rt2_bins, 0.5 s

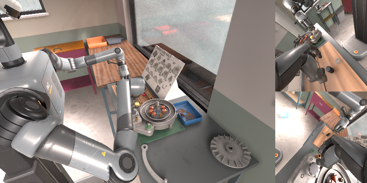R 441 73 131, 1 -2 -100, -2 100 -2, 21, tips 16 28 124, 25 65 125, 6 66 125, -13 40 67. L 483 380 103, -1 1 -100, -1 100 1, 21, tips 17 -20 108, 26 -72 109, 6 -44 75, -13 -40 67. Base. Camera 286 -575 702, 24 78 -58, 93 -35 -8

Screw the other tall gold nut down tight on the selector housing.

0 128 128 119 128 128 130 197 128 126 128 128 128 128 128 128 128 128 128 128 128 128 128 128 128 128 198 128 128 128 128 128 128 128 128 128 128 128 128 128 128 128
